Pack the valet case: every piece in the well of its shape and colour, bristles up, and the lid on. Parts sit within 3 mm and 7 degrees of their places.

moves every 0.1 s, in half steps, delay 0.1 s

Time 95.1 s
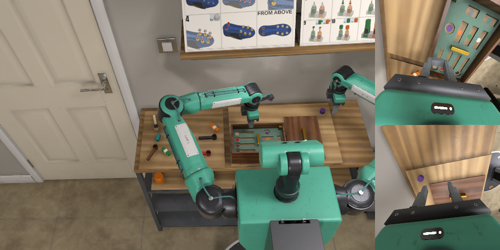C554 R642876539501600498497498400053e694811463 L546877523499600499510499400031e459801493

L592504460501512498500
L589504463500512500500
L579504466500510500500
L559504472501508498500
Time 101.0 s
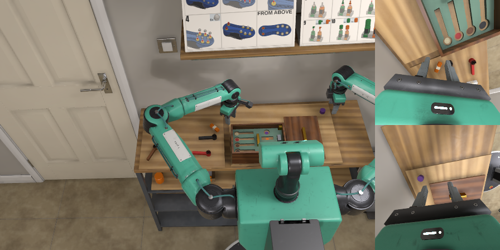C554 R642876539501600499497499400053e694811463 L519881535501600499440499420040e442808486

L436556523502518501500e478532491
L441560523500518500500e483530493
L446554521500516500500e489526495
L459540516500512500500e493524497
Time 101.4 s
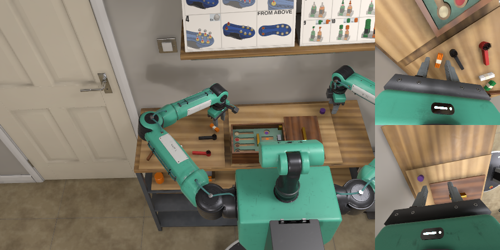C554 R642876539501600499497499400053e694811463 L506893540500600499428499430040e436814483

L472526510502508501500
L488512504
L496502498
hold
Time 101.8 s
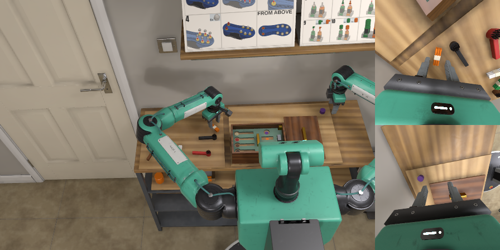C554 R642876539501600498497499400053e694811463 L501899542500600499425500434040e434818482

hold
hold
hold
L501498498
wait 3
L501520498
L503542499
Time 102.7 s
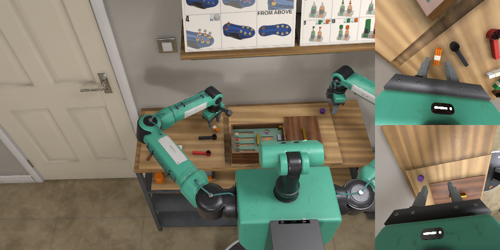C554 R642876539501600498497499400053e694811463 L501899542500600499425500434040e434818482

L500538500
L500520500
L499506497
hold
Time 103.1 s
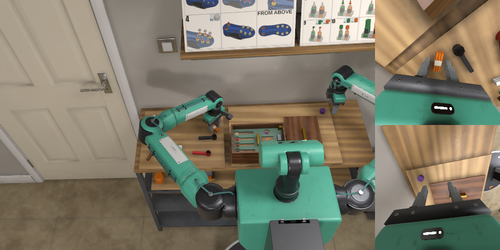C554 R642876539501600498497498400053e694811463 L502906543500600499425499434040e435822483

hold
L501498498500500500468
hold
hold
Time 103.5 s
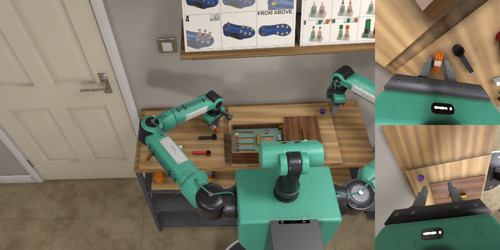C554 R642876539501600498497499400053e694811463 L502906542500600499425499434021e435822483

hold
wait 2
L499478497
L501454498e502478501
L511432494500496500500e501466498
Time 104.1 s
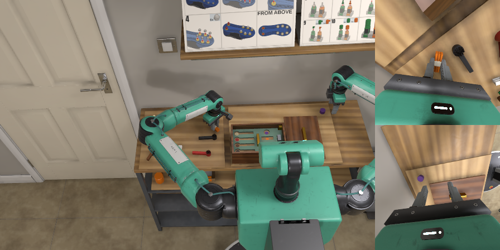C554 R642876539501600498497498400053e694811463 L502905542500600499425499434017e435821483

L523422486500490500500e504462500
L532418481500488500500
L539418479500486500500
L540434477498484499500
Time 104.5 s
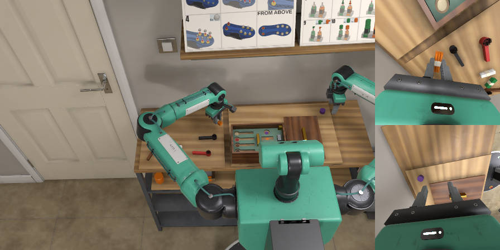C554 R642876539501600498497498400053e694811463 L506888540500600500429500429017e435813482

L540454477498484499500
L552474474500482500500e532482517
L566488467500476500500e542486524
L577494460500470500500e546488525
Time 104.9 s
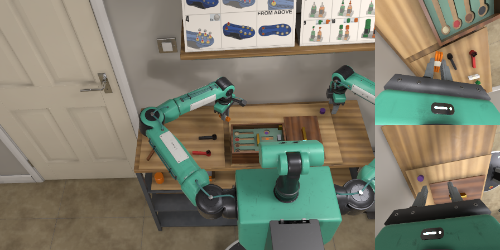C554 R642876539501600498497498400053e694811463 L516878535500600499439500420017e439807484

L586498455500468500500e553492528
L588498454500468500500e561492530
L588498454498468499500e564492529
L588500454499466497500e565496527
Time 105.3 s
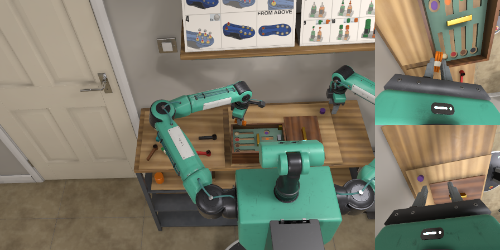C554 R642876539501600498497498400053e694811463 L535877526500600499460499408017e450804490

L586502455501466498500e570494525
L581504456500468500500
L572504461500472500500
L555506471500480500500
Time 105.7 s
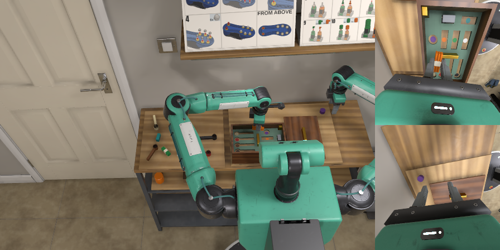C554 R642876539501600498497498400053e694811463 L554878517500600499485499401017e465802495

L534504481501486498500
L515500491
L502498496
hold
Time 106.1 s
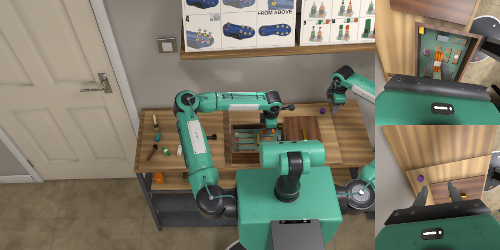C554 R642876539501600498497498400053e694811463 L563879512500600499496499400017e473802497

hold
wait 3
L496498498
hold
hold
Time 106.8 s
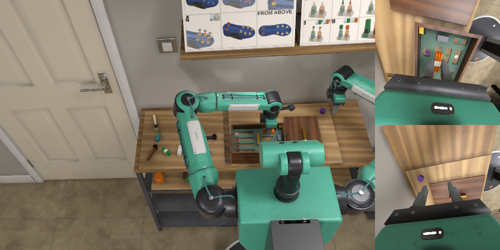C554 R642876539501600498497499400053e694811463 L563879512500600499496499400017e473803497

hold
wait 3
L497524497
L497546497e504524506
L499542497500500489500e490526502
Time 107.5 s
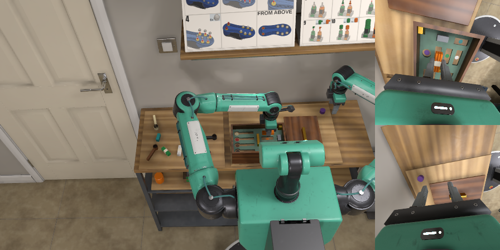C554 R642876539501600499497499400053e694811463 L563883512500600499496499400017e473804498

L503526499499500480500e470530499
L499520497500500485500
L496516498
L496510498
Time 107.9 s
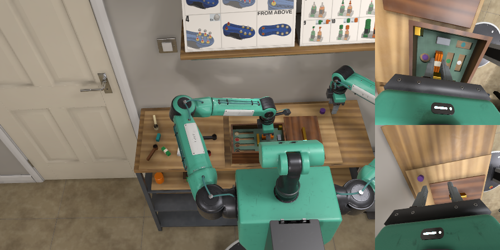C554 R642876539501600498497499400053e694811463 L563889512510599499496499400017e469809498

L494504498
L494502498500500506500
L496502498502500512500
L499504497501500513500
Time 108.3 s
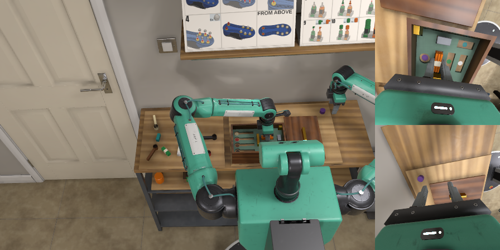C554 R642876539501600498496499400053e694811463 L563890512507600499496499400017e469810498

L499504497499500513500
hold
L498498499501500503500
hold
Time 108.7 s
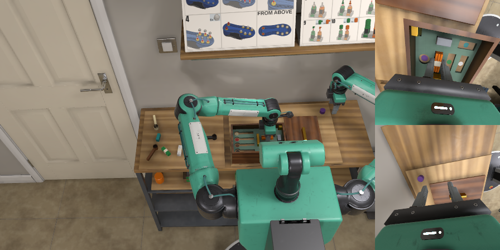C554 R642876539501600498497498400053e694811463 L563891512500600499496499400017e474809499

hold
L498498499501500498510
L498498499501500498506
L499498497500500500500
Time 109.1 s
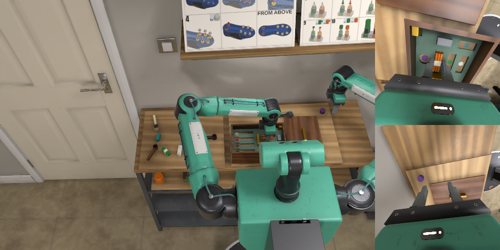C554 R642876539501600498497499400053e694811463 L563891512500600499496499400026e474809499

hold
hold
hold
hold
L497486497
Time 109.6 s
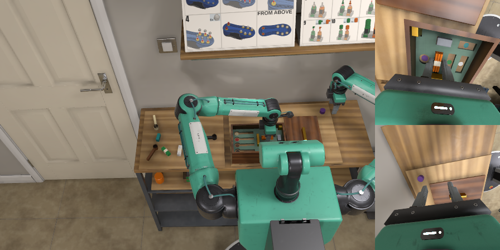C554 R642876539501600498497499400053e694811463 L563891512500600499496499400023e474809499

L497472497
L499458497
L496452498
L479458498500504500500e484474491
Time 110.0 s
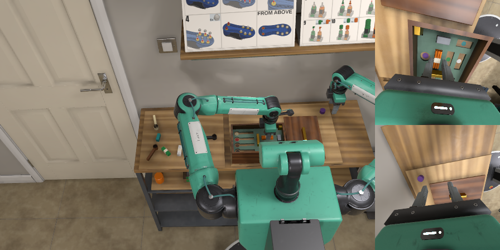C554 R642876539501600498497498400053e694811463 L563886512500600499496499400023e473806498

L460468498500508500517
L432480498500512500500
L410492498500516500500
L397498499500518500500
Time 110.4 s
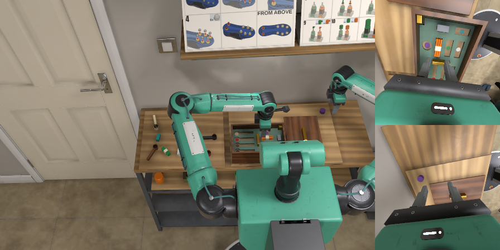C554 R642876539501600498497498400053e694811463 L555879512500600499490499400040e465802495

L393500497500520500500e406506461
L393500497500520500500e411502454
L393500497500520500500e413504449
L393502497499520502500
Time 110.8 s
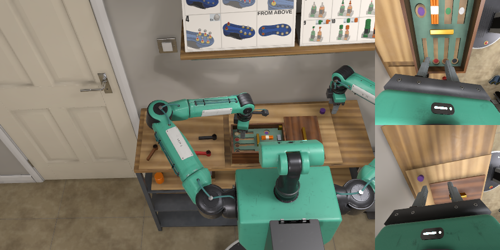C554 R642876539501600498497499400053e694811463 L531879512500600500475500403040e443803486

L392502499499520502500
L393512497500520500500
L393520497500520500500e432522439
L396524496499520502500e437516437
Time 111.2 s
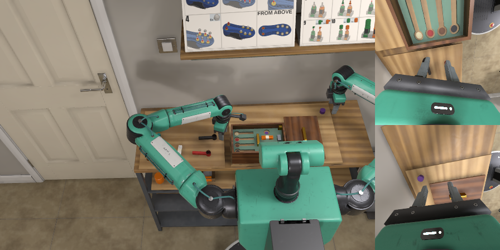C554 R642876539501600498497498400053e694811463 L504881512500600500459500409040e420808469

L398526497499520502500e443522438
L397526499500520500500e447524435
L397526499500518500500
L395526498502520501500
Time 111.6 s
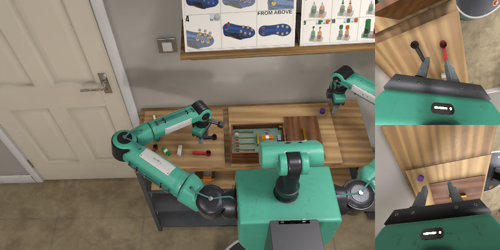C554 R642876539501600498497498400053e694811463 L484886512500600499446499416040e411811457

L398526497502520501500
L397524499499518502500
L399524499499520502500e476512449
L406524498500520500500e482510456
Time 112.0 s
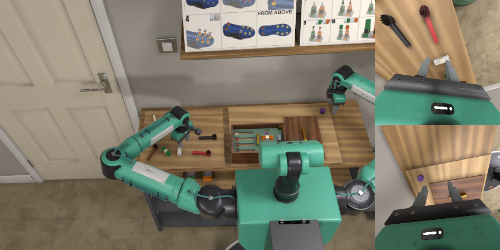C554 R642876539501600499497499400053e694811463 L458893512500600499433499426040e400817439

L413522496502516501500e486512462
L432516498502512501500
L455508499502508501500
L479502498499504502500
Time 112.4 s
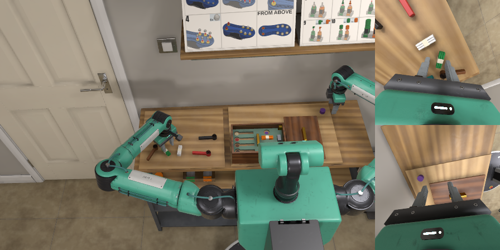C554 R642876539501600498497499400053e694811464 L442898511500600499425500434040e398819432

hold
hold
L501498498
hold
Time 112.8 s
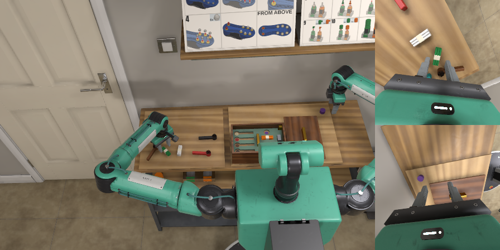C554 R642876539501600498497498400053e694811464 L439898511500600499424499435040e397820431

hold
L503498499
hold
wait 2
L502520496501502498500
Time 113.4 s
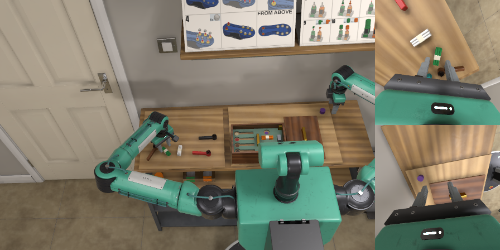C554 R642876539501600498497498400053e694811464 L439898512500600499424499435040e397820431

L503540497
L503534499502502501500
L500520500
hold
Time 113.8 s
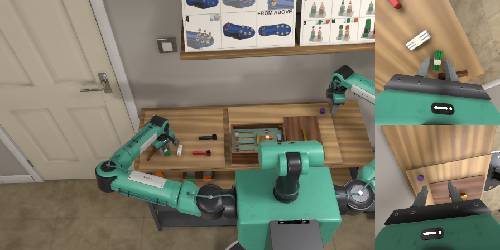C554 R642876539501600498497498400053e694811464 L439905511500600499423500436040e398821432

L501500498
L502498496500500500468
hold
L501498498
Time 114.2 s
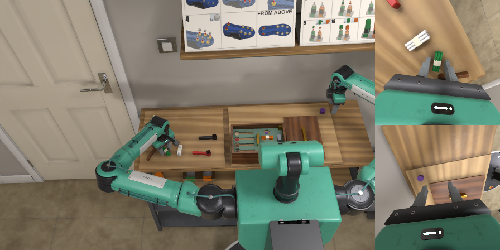C554 R642876539501600498497499400053e694811464 L439906511500600499423500436025e398821432

hold
hold
hold
L503474499
L505454498
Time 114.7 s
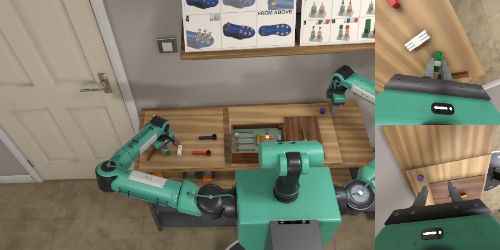C554 R642876539501600498497498400053e694811464 L439904511500600500423500436017e398821432

L519450495500496500500
L539458494500492500500
L565464494500488500500e511482531
L587468495498484499500e518478546
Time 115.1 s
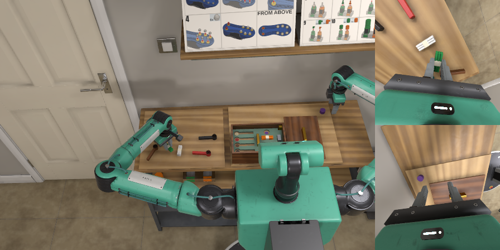C554 R642876539501600498496499400053e694811464 L445896511500600500426500433017e398820432

L598470493500482500500e523482555
L603470493500480500500e529482562
L603468491500480500500e533478566
L601468492500480500500e534480564
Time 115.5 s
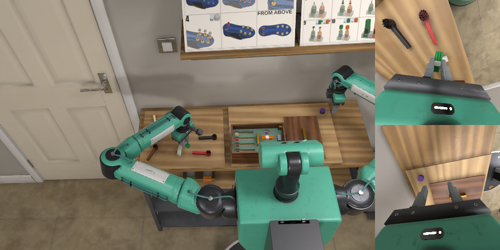C554 R642876539501600498497498400053e694811464 L467889510499600500437499423017e402815443

L603468491499480497500e545478570
L603468491499480497500e549474570
L603468493500480500500e556476573
L603468493500480500500e558474569
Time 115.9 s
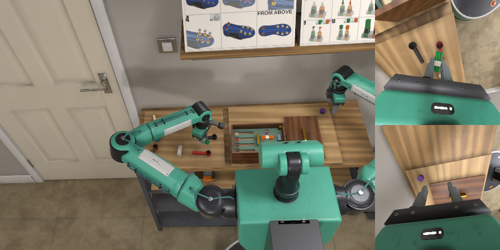C554 R642876539501600498497498400053e694811464 L490882508500600499450499414017e411810457

L603472491501480498500e567472569
L603478491500480500500
L604488493500480500500
L605496491501480498500
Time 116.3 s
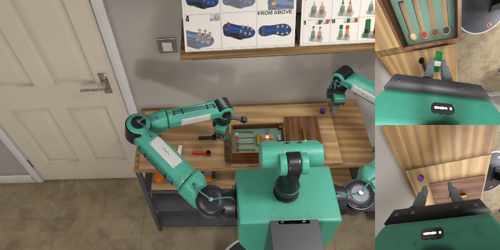C554 R642876539501600498497499400053e694811463 L514877507499600499464499407017e426804473

L605498491501480498500e588490560
L605500491501480498500e594488556
L605502491500480500500e600492552
L605504491500480500500e596498546
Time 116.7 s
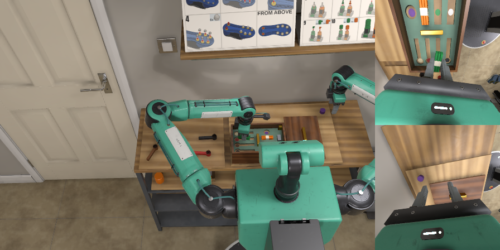C554 R642876539501600498497499400053e694811463 L538877505500600499479499402017e445801487

L598504493501480498500e591504537
L589502494501482498500e585502529
L568502493501488498500
L544500494501492498500
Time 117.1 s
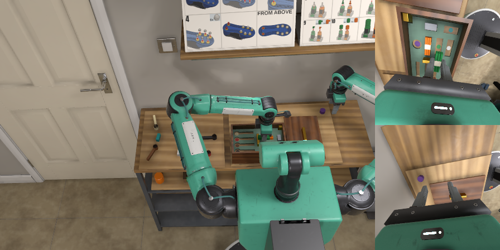C554 R642876539501600498497498400053e694811463 L559878504500600499493499400017e467800495

L519500497
hold
hold
hold
